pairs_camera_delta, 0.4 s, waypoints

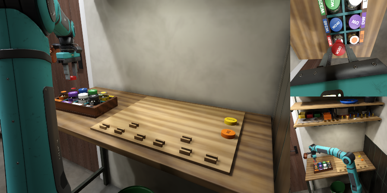R -370 -102 940, 2 95 31, -36 30 -88, 42. Camera 331, -2 -95 -31

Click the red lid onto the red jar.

position x=+1 y=+34 z=+10 rotation rx=+0.4 ry=+0.5 rz=+0.0 grip=-10
